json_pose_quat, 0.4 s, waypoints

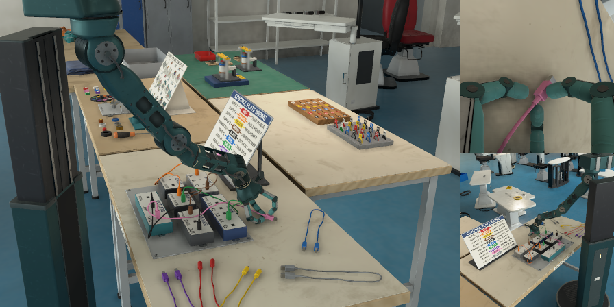R 487 347 828, 56 2 -83, 45 -85 28, 27, tips 0 -21 136, 19 11 137, -19 11 137. Base. Camera 681 -1324 1744, -18 91 -37, 98 19 0
{"arm": {"position": [0.487, 0.347, 0.828], "rotation": [0.070, 0.919, 0.266, 0.284], "gripper": 0.027, "thumb": [0.000, -0.021, 0.136], "index": [0.019, 0.011, 0.137], "middle": [-0.019, 0.011, 0.137]}, "base": [0.000, 0.000, 0.000]}

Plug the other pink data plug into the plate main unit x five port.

{"arm": {"position": [0.486, 0.347, 0.823], "rotation": [0.072, 0.918, 0.269, 0.284], "gripper": 0.013, "thumb": [0.000, -0.015, 0.136], "index": [0.011, 0.006, 0.136], "middle": [-0.013, 0.008, 0.136]}, "base": [0.000, 0.000, -0.001]}
